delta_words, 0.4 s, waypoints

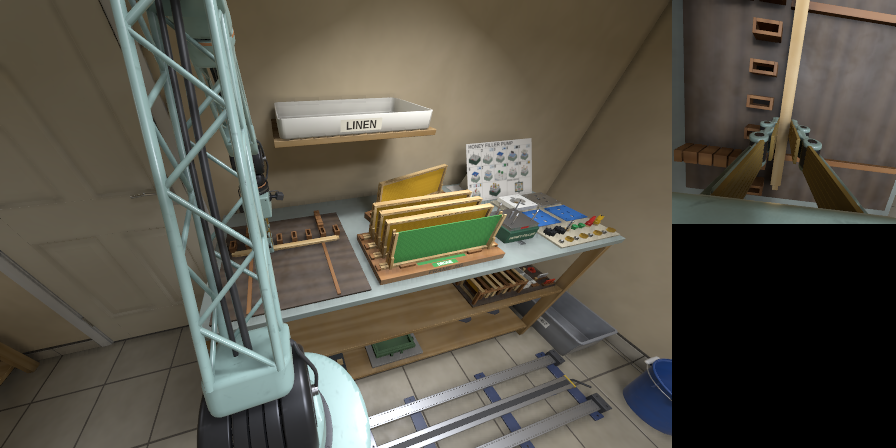R -260 587 641, 0 100 0, 25 0 -97, 20. Base. Head -106 37. Camera 629, 0 60 80, 100 0 0

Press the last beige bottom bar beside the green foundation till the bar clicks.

R up 19 tipaway 0 close 11 B500500500
